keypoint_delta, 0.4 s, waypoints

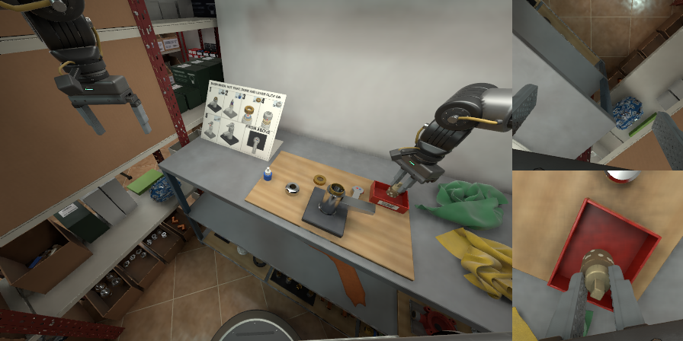R 490 448 388, 0 100 0, -17 0 99, 22. L -346 233 397, 0 100 0, -100 0 -4, 110. Base. Camera 542, 0 70 72, 100 0 0

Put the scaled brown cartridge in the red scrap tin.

R501528500497501510501501489 L500500500 B500500500
